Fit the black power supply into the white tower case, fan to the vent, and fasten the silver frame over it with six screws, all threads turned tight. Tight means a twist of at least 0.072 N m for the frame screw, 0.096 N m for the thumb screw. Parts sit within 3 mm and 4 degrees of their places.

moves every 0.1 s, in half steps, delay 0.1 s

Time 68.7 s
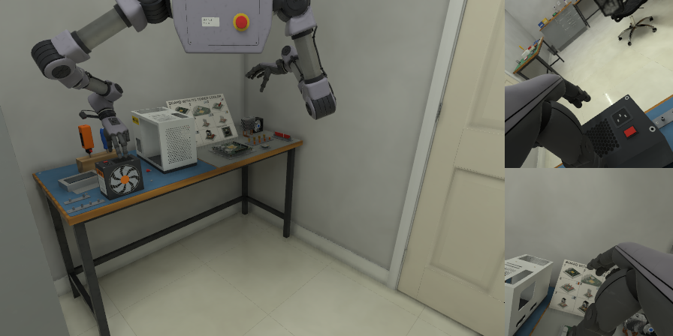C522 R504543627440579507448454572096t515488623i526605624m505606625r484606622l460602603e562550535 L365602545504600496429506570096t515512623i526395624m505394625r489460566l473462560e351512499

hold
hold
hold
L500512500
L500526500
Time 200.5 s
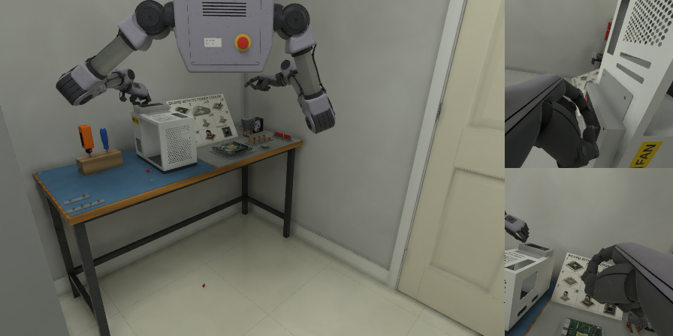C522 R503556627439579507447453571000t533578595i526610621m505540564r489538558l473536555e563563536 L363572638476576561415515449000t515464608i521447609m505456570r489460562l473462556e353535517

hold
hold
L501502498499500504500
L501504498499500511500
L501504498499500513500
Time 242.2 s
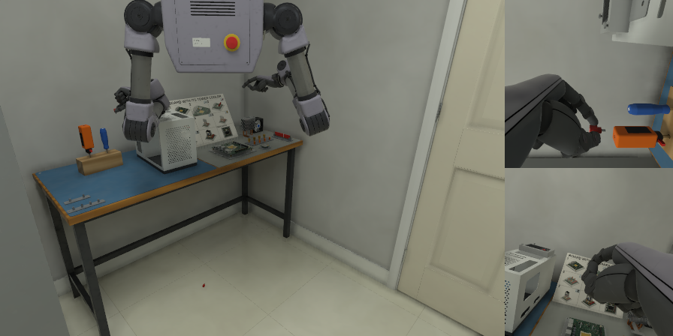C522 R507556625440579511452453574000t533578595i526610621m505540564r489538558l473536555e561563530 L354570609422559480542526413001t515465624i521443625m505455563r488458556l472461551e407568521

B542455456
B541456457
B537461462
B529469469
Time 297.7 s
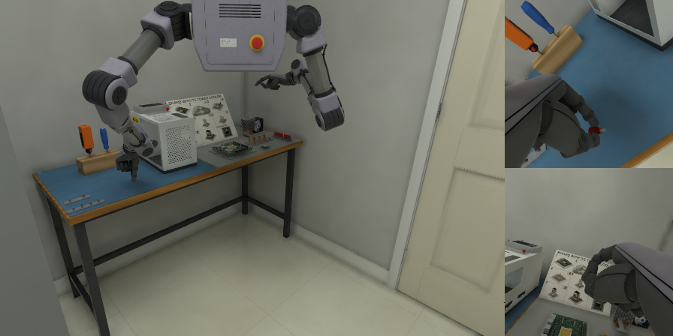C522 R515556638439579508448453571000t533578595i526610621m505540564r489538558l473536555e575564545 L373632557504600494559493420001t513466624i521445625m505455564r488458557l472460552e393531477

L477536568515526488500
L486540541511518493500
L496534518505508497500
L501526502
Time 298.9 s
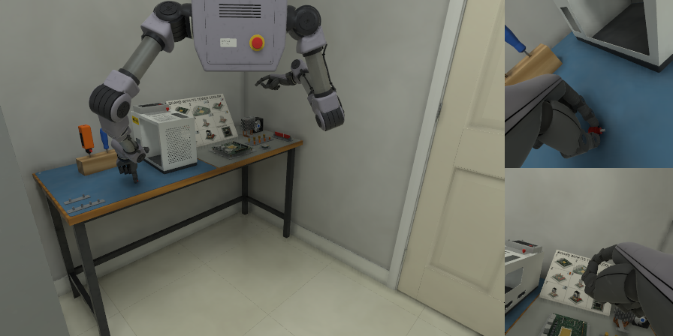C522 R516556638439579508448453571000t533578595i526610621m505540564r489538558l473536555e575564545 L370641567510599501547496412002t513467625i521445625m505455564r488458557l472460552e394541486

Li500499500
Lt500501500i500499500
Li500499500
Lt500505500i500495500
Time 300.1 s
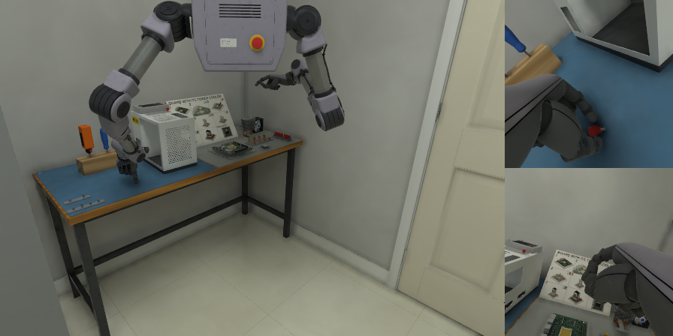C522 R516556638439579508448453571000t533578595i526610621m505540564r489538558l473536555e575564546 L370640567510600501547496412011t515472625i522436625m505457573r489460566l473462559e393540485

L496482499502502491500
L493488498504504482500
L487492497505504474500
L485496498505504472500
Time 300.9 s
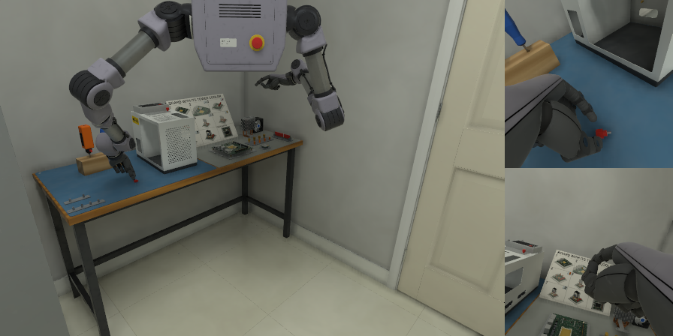C522 R516556638439579508448453571000t533578595i526610621m505540564r489538558l473536555e575564546 L368637567536593506541490410011t515472625i522436625m505457574r489460566l473462559e377530490

L491500498502502483500
L493502498500504484500
L495502497500502484500
L496500499502502485500
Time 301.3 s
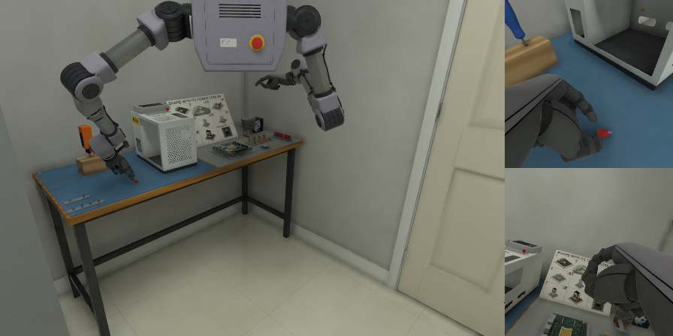C522 R516556638439579508448453571000t533578595i526610621m505540564r489538558l473536555e575564545 L367638566546588506538486409011t515472625i522436625m505457574r489460566l473462559e368526497

L496498501502502485500
L496500499502504485500
L494500500502504485500
L494500500502502485500
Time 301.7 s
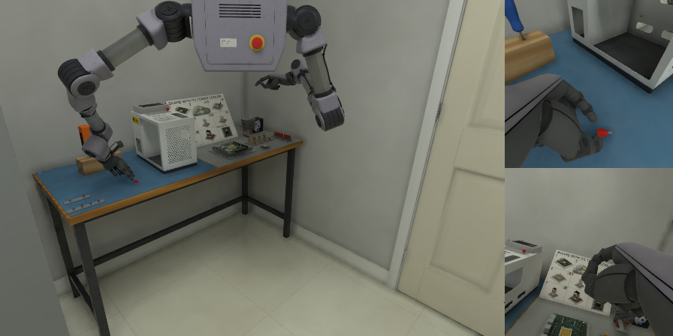C522 R516556638439579508448453571000t533578595i526610621m505540564r489538558l473536555e575564545 L366637566554584507536484408011t515472625i522436625m505457574r489460566l473462559e366526502

L496500499503502487500
L498500501502502491500
L500500500501500496500
L500500500
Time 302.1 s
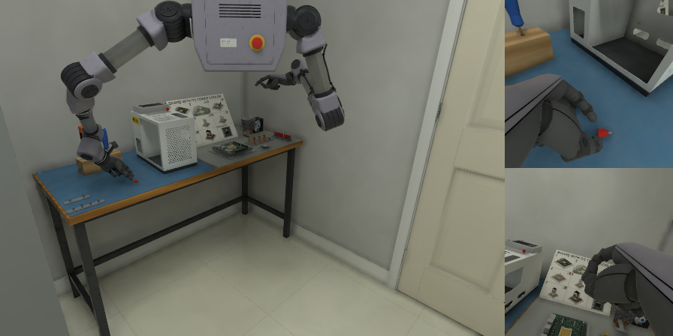C522 R516556638439579508448453571000t533578595i526610621m505540564r489538558l473536555e575564545 L366637566561579508533483407011t515472625i522436625m505457574r489460566l473462559e366528504

L499502498499500498500
hold
hold
hold
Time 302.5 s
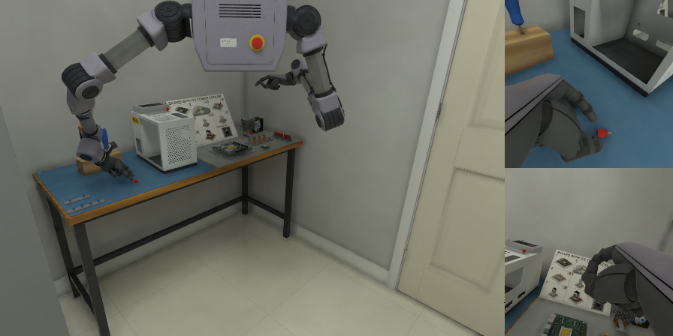C522 R516556638439579508448453571000t533578595i526610621m505540564r489538558l473536555e575564545 L365637566561579507533483407011t515472625i522436625m505457574r489460566l473462559e366528504

L511502501
L520504505
L518510506
L511512503
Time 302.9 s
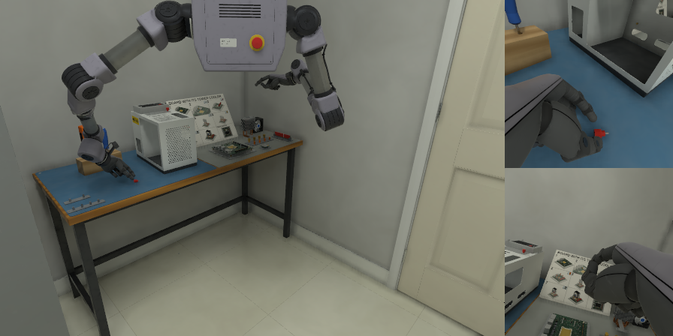C522 R516556638439579508448453571000t533578595i526610621m505540564r489538558l473536555e575564545 L368638567561579507533483407011t515472625i522436625m505457574r489460566l473462559e368529503

L505514503
L502514501
L500516500
L499514498
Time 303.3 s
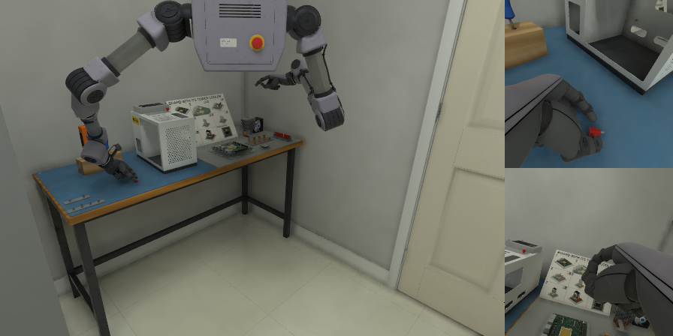C522 R516556638439579508448453571000t533578595i526610621m505540564r489538558l473536555e575564545 L369641567561579507533483407011t515472625i522436625m505457574r489460566l473462559e370533503

L500508500
hold
hold
hold
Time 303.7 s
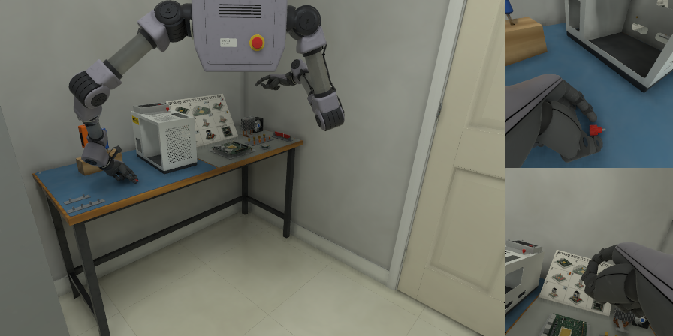C522 R516556638439579508448453571000t533578595i526610621m505540564r489538558l473536555e575564545 L369642567561579507533483407011t515472625i522436625m505457574r489460566l473462559e371534504

hold
Lt500497500i500501500
Lt500494500i499505500
Lt500494500
Lt500494500i499505500
Lt500495500i499505500
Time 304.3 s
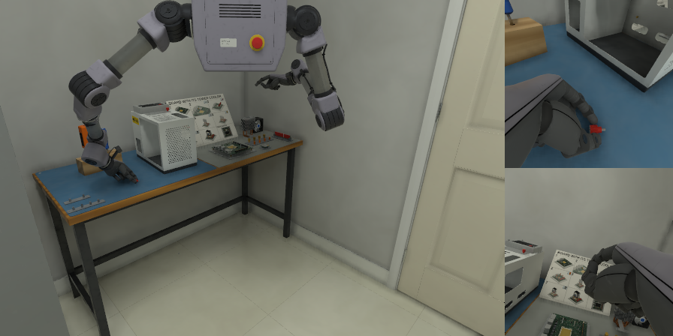C522 R516556638439579508448453571000t533578595i526610621m505540564r489538558l473536555e575564545 L369642567561579507533483407002t515466625i522440626m505457574r489460566l473462559e371534504

Lt500498500i500502500
Lt501495498i500505498m500500499
Lt501491496i499509496m500500497r500500497l500500497
Li499508497
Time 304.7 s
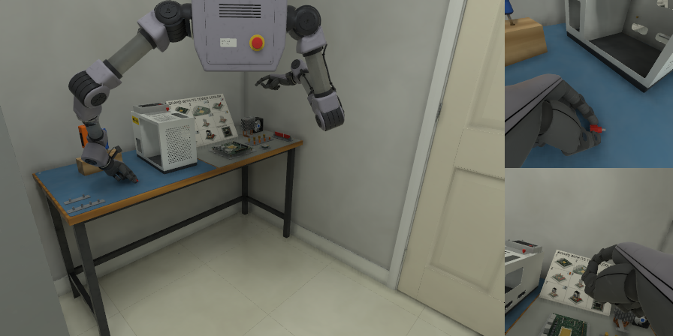C522 R516556638439579508448453571000t533578595i526610621m505540564r489538558l473536555e575564545 L369642567561579507533483407000t515465624i521442625m505457573r489460565l473462559e371534504

L500496500t501490497i499508497m500500497r500500497
L498490501m500500497r500500497l500500498
L498482501m500500497l500500498
L500480500t501495499i499504499m500500497r500500497l500500498
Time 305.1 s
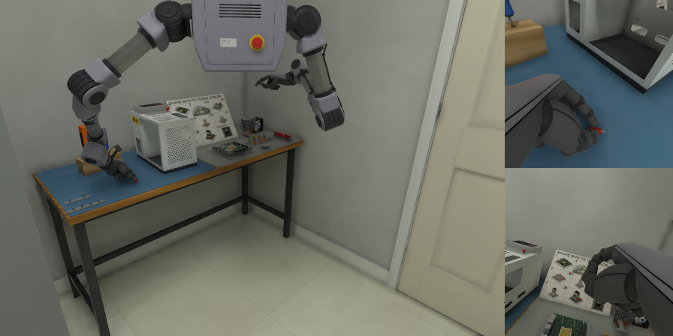C522 R516556638439579508448453571000t533578595i526610621m505540564r489538558l473536555e575564545 L369640567561579507533483407000t515458622i521447623m505457569r489460561l473462555e369532503

L502484499m500500497r500499497l500499498
Li500503499m500500497l500499498
L500500500t500504502i500496502m500500507r500500507l500501505
Lt500500502i500500502
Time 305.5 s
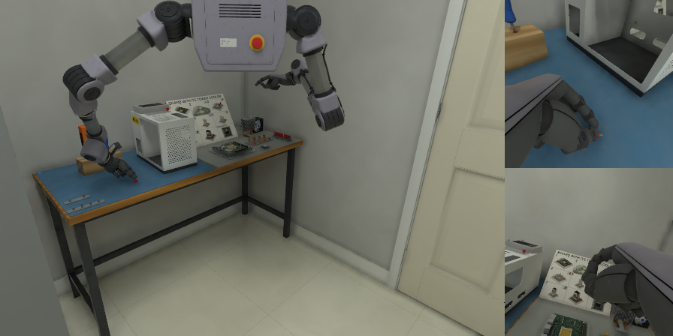C522 R516556638439579508448453571000t533578595i526610621m505540564r489538558l473536555e575564545 L369638567561579507533483407000t515460624i521445625m505457570r489460562l473463556e368529503

hold
Lt500504500i500498500r500500502
Lt500508500i500493500
Lt500511500i501490500
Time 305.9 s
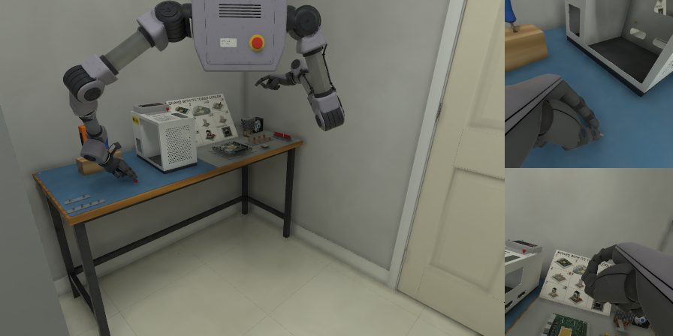C522 R516556638439579508448453571000t533578595i526610621m505540564r489538558l473536555e575564546 L369638567561579507533483407000t515463625i521444626m505457574r489460566l473463559e368530503

Lt500509500i501492500
hold
hold
hold
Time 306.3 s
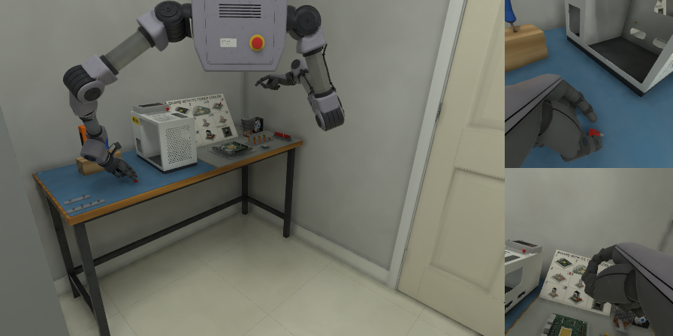C522 R516556638439579508448453571000t533578595i526610621m505540564r489538558l473536555e575564545 L369638567561579507533483407010t515472625i522436626m505457574r489460566l473463559e368530503

hold
L498500501
L491498498
L485494498
L481492499
L483494498
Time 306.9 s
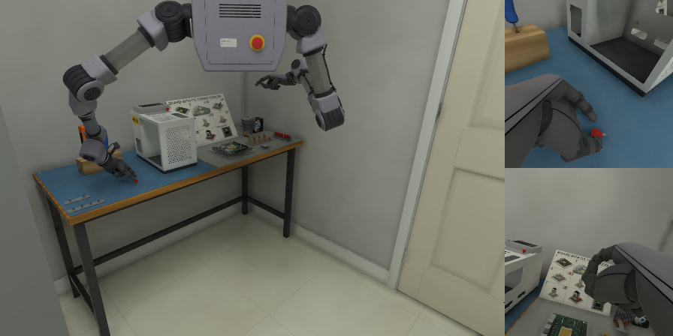C522 R516556638439579508448453571000t533578595i526610621m505540564r489538558l473536555e575564545 L367638567561579507533483407010t515472625i522436626m505457574r489460566l473463559e367529504

L489498499
hold
hold
L507502502500506500500
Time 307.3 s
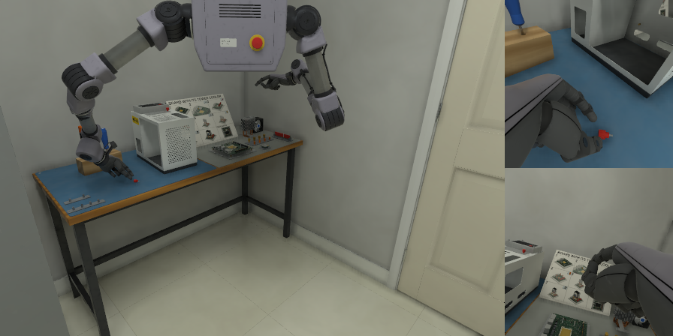C522 R516556638439579508448453571000t533578595i526610621m505540564r489538558l473536555e575564546 L365637567561579507533483407010t515472625i522436626m505457574r489460566l473463559e366528504

L511504503500514500500
L516506506500520500500
L516508506500522500500
L514510505500516500500
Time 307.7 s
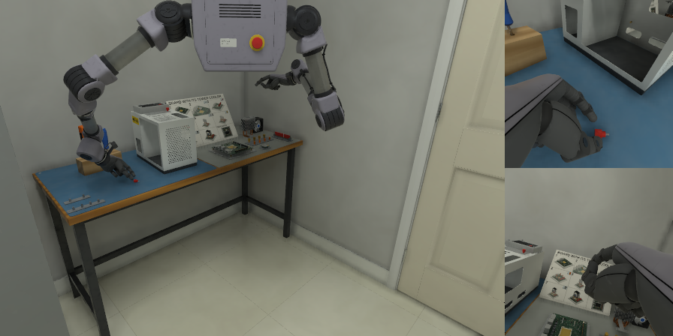C522 R516556638439579508448453571000t533578595i526610621m505540564r489538558l473536555e575564545 L367638567562579501523483404010t515472625i522436626m505457574r489460566l473463559e368531506

L507512502500508500500
L502514501
L500514500
L500514500
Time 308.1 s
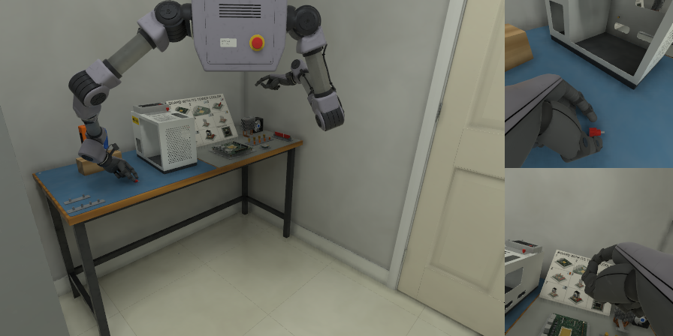C522 R516556638439579508448453571000t533578595i526610621m505540564r489538558l473536555e575564545 L369641568562579498518483403010t515472625i522436626m505457574r489460566l473463559e370535507

L500512500
L500508500
hold
hold
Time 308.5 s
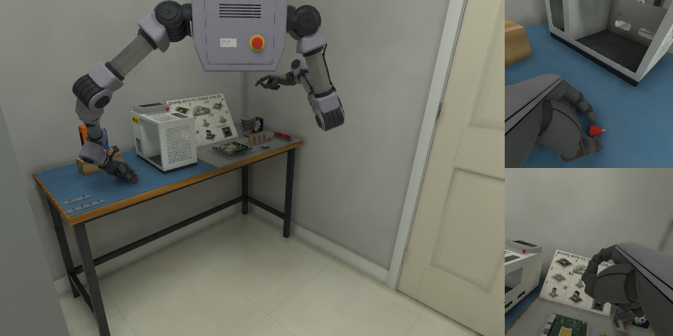C522 R515556638439579508448453571000t533578595i526610621m505540564r489538558l473536555e575564545 L369643568562579498518483403010t515472625i522437625m505457574r489460566l473463559e371537508

hold
Lt500495500i500503500
Lt500494500i499504500
Lt500494500i499505500
Lt500495500i499506500
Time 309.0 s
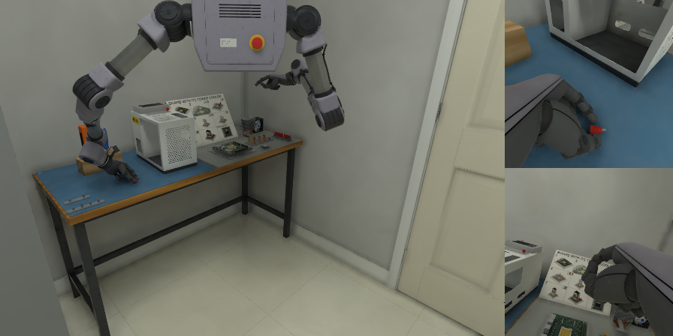C522 R515556638439579508448453571000t533578595i526610621m505540564r489538558l473536555e575564545 L369642568562579498518483403003t515466625i522439626m505457574r489460566l473463559e371537508

Lt500495500i499506500
Lt500495500i499508499
Lt501496498i500506497r500500499
Lt501492497i499510496m500500497r500500497l500499498
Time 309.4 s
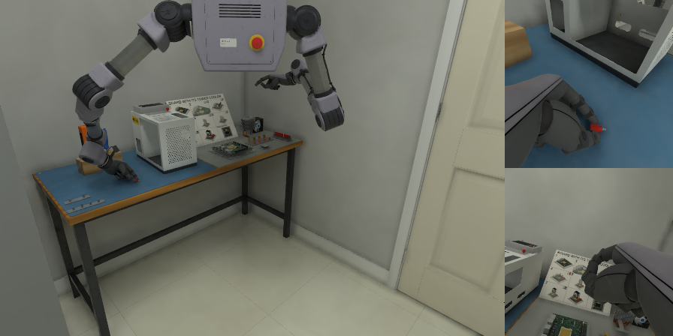C522 R515556638439579508448453571000t533578595i526610621m505540564r489538558l473536555e575564545 L369643568562579498518483403000t515464625i521441626m505457574r489460566l473463559e371537508

Lt501491496i499510496l500500497
Lm500500497r500500497
Lm500500497r500500497l500500498
Lm500500497l500500498
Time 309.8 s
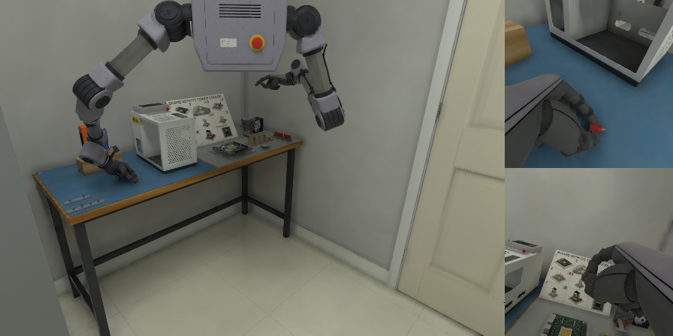C522 R515556638439579508448453571000t533578595i526610621m505540564r489538558l473536555e575564545 L369643568562579498518483403000t514464624i521441626m505456570r489460561l473462556e371537508

Lm500500497r500500497l500500498
L499500498
L499496498t502492498m500500497r500499497l500499498
L499492498
L500488500t502494499i499506498m500500497r500499498
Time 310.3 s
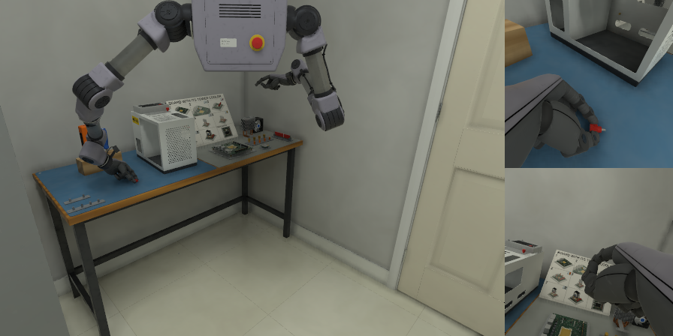C522 R516556638439579508448453571000t533578595i526610621m505540564r489538558l473536555e575564546 L369642568562579498518483403000t514464624i521442626m505456566r488459558l473462553e370536507

L500486500t503495499i500504499m500499499r500499500l500499500
L500482500m500499501r500500501
L500484500m500500503r500500502l500500501
Lt501495498r500500502
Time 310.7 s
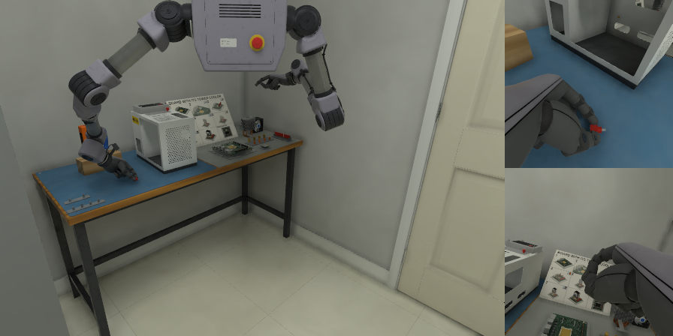C522 R516556638439579508448453571000t533578595i526610621m505540564r489538558l473536555e575564546 L369639568562579498518483403001t515464624i521442626m505456565r488459558l473461553e368532506

L500498500
hold
hold
L500490500
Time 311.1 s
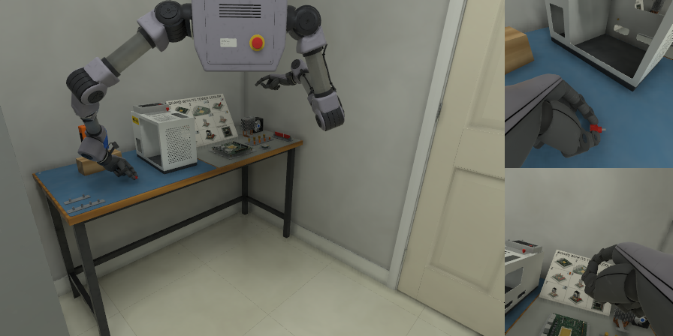C522 R516556638439579508448453571000t533578595i526610621m505540564r489538558l473536555e575564545 L369638568562579498518483403000t515464624i521441626m505456567r488458560l473461554e368532506

L500480500
L500474500
L500478500
L500486500
